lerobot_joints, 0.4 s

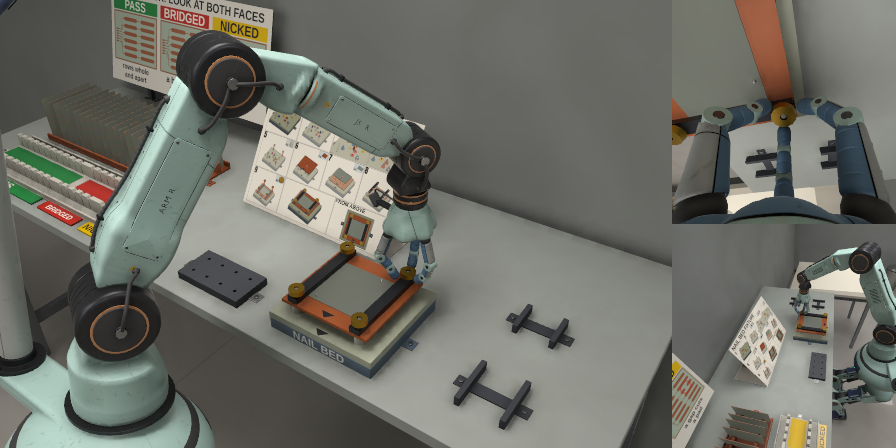R joints 28 19 99 6 52 11, 418 -230 98, 0 0 -100, 73 -68 0, 35, tips 0 -25 146, 22 13 146, -22 13 147. Torso joints 179. Base. Camera -411 -712 853, 65 51 -56, 60 -80 -4
{"j1.pos": 28.4, "j2.pos": 19.5, "j3.pos": 99.2, "j4.pos": 6.3, "j5.pos": 51.9, "j6.pos": 11.4, "grip.pos": 24, "thumb_x.pos": 0.0, "thumb_y.pos": -25.3, "thumb_z.pos": 146.4, "index_x.pos": 22.1, "index_y.pos": 12.9, "index_z.pos": 146.4, "middle_x.pos": -21.8, "middle_y.pos": 12.8, "middle_z.pos": 146.8, "t1.pos": 179.2, "forward.pos": 0.0, "left.pos": 0.0, "turn_left.pos": 0.0}

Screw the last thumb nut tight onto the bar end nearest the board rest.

{"j1.pos": 28.4, "j2.pos": 19.6, "j3.pos": 99.0, "j4.pos": 6.2, "j5.pos": 52.0, "j6.pos": 11.2, "grip.pos": 18, "thumb_x.pos": 0.0, "thumb_y.pos": -20.3, "thumb_z.pos": 146.4, "index_x.pos": 18.1, "index_y.pos": 11.0, "index_z.pos": 146.4, "middle_x.pos": -16.8, "middle_y.pos": 9.8, "middle_z.pos": 146.8, "t1.pos": 179.2, "forward.pos": 0.0, "left.pos": 0.1, "turn_left.pos": 0.0}
